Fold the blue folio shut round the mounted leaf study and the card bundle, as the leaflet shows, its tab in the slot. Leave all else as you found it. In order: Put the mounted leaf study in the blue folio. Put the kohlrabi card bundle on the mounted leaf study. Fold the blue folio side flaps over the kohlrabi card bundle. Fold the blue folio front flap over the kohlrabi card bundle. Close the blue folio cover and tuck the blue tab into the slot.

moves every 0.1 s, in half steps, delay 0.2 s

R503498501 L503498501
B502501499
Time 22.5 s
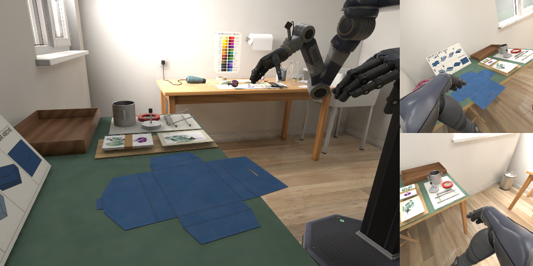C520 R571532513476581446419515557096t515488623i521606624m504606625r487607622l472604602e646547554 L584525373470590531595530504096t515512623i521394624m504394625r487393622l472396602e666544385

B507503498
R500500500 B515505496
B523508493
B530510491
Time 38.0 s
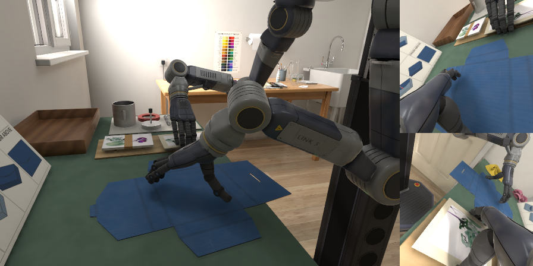C520 R493576445496600499529500404096t516480619i521614620m504610623r487612619l472603603e551544498 L498576368499600500587501451096t515536606i521371607m504370608r487369604l470376585e589557357

Rt499508502
hold
R502492499 L502484496504500507500t500493506i500508507m500509507r500508507l502508508
R502472499502502499500 L506458491509498518500t500488510i500512510m500512510r500512510l502511511
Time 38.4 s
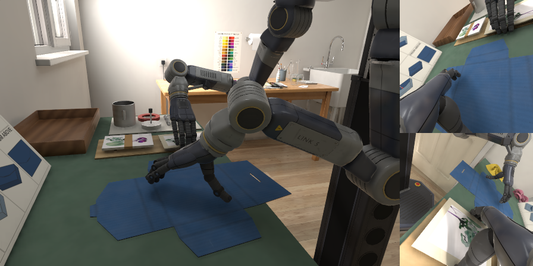C520 R493576445496600500529501404096t516480619i521613620m504609623r487612619l472604603e550544498 L498576368499600500587501451096t515536606i521371607m504370608r487369604l470376585e589557357

R502452496500512500500 L512446482513496527500i500511509m500512509r500512510l501512511
R503442491498526501500t497507502 L518450469515496531500t500491506i500512509m500512509r500512509l500511508
R507452474498532501500e505504497 L524462456515496531500i500512508m500512508r500513508l500512508
R507476452500534500500e507510486 L527474442515496531500t500496502i500513507m500512506r500513506l500512507
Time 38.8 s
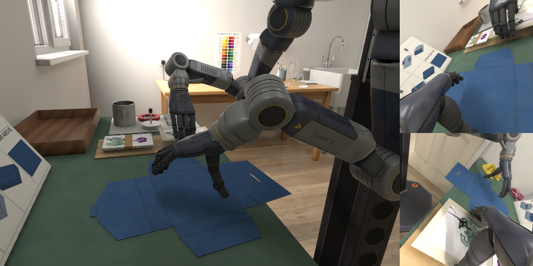C520 R492569444496600500522501403096t517481619i521613620m504609623r487612619l472604603e549544499 L499567366484598508586518453096t515525616i521382617m504382618r487381615l472390599e593557360

R508492435500536500500e510518472 L529482431515496531500t500496502i500516505m500514503r500514503l500510505
R507498431500536500500e511520466 L530486425515496531500t500495503i500513502m500513501r500512501l500504502
R509500430498534501500e509520466 L531488427515496531500t500492504i500510500m500512500r500512500l500504502
R509498430498534501500t497507501i500489504r501496501 L532490429515496531500t500491504i500504500m500510500r500510500
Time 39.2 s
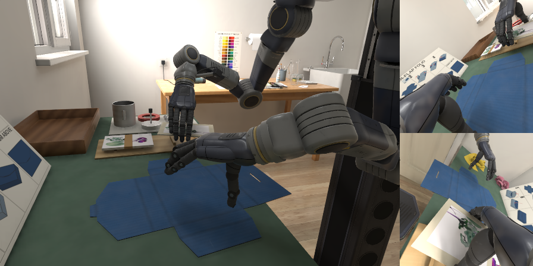C520 R494564433496600501496501400096t516480619i521613620m504608623r487611619l472604603e551546495 L504561353461590518581543459096t515519619i521400625m504398625r487398622l472405607e601554370

R509498430498536501500 L531488427515496531500t500488503i500505500m500505500r500505500
R509500430498536501500 L529488428515496531500t500490502i500505500m500503500r500503500
R509500430498536501500 L527490435513498527500t500491501
R509498430500534500500 L524490446511498524500t500494500
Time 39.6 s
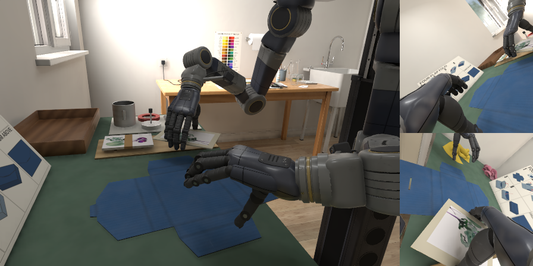C520 R495564418497600501469500405096t516480619i521612621m504608624r488611619l472604603e552550488 L510558337440576526569565468084t515507624i521408625m504409625r487409622l472408608e598554374

R509498430500534500500 L516492463508498516500t500495500m500501500
R509498430499536503500 Lt500495500
R507500431498536501500 Li500502500m500501500
R507500431498536501500 L502500503t500493501i500504501m500502500
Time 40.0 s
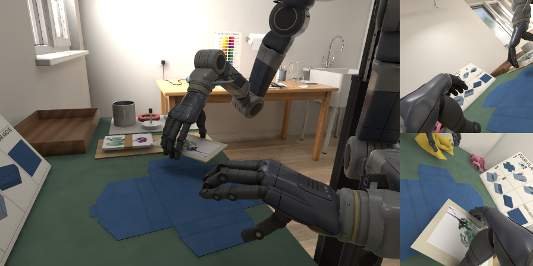C520 R497564402497600503445501416096t516480619i521612621m504608624r488611619l472604603e548551480 L513556327429564530558577474074t515499624i521411625m504410625r487410622l472408608e592556370

R507500431498536501500 Lt500499500i500499500m499500500
R510498431498536501500 Li500498500m500499500
R509504437498536501500e455480446 Lm500499500
R507514445498534501500
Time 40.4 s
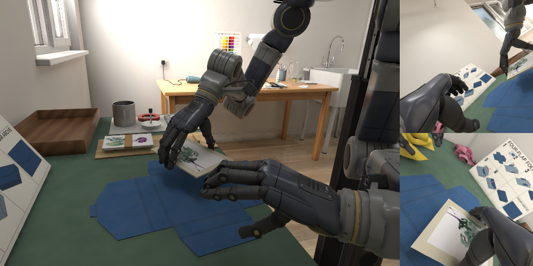C520 R498564386498600503424500435096t516480619i521612621m504608624r488611619l472604603e539550471 L513556327429564530559577474068t515494625i521412626m504411625r487410622l472408608e592556370

R507524460498532501500
R506534477498530501500
R503530491498522501500
R502516499
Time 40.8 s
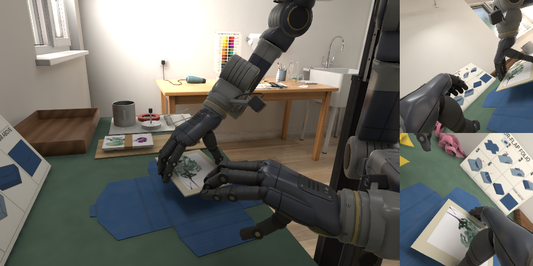C520 R499568375498600503410499456096t516480619i521612621m504608624r488611619l472604603e532546459 L513556327429564530559577474070t515496624i521411625m504411625r487410622l472408608e592556370

hold
R502498503500500500500
hold
hold
hold
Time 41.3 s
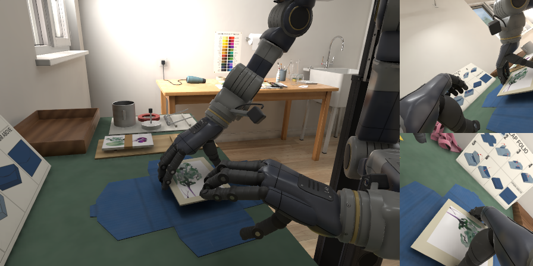C520 R499572375498600503407499462096t516480619i521612621m504608624r488611619l472604603e533547457 L513556327429564530559577474070t515496624i521411625m504411625r487410622l472408608e592556370

hold
L501500504
Rt499506502i499489503m501495501r499496502
hold
hold
